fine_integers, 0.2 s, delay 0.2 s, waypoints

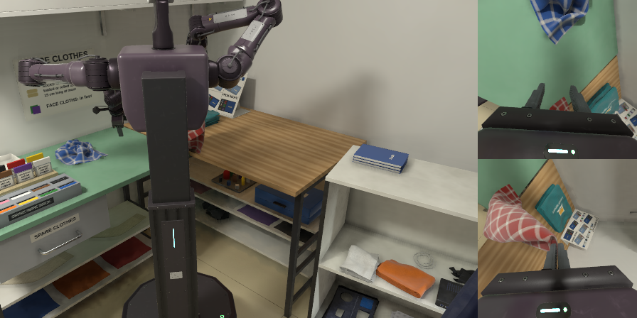R 480 -133 1249, 74 0 -67, 67 0 74, 3. L 463 231 962, 47 0 -88, 88 0 47, 50. Base. Camera -1354 -32 1661, 89 -15 -43, -16 -99 2
47958,-13283,124868,17211,17258,7649,295,46283,23119,96161,19449,19497,4869,5003,0,0,0

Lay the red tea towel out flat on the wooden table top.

48156,-13315,124868,17214,17255,7640,538,46481,23087,96161,19540,19456,4903,5003,-657,341,-350
